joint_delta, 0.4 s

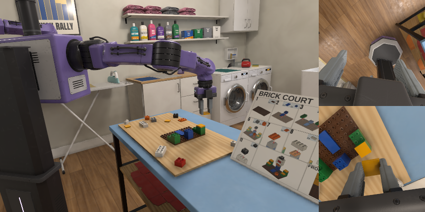R joints 99 106 69 90 60 92 -66, 329 -647 139, 0 -1 -100, 40 -92 1, 31. L joints 153 49 37 102 -23 -102 65, 479 292 387, 0 0 -100, 0 -100 0, 94. Torso joints 816. Camera -642 -679 444, 93 25 -27, 24 -97 -6

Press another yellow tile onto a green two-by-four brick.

R488441440529542413421469 L500499501500501500501500
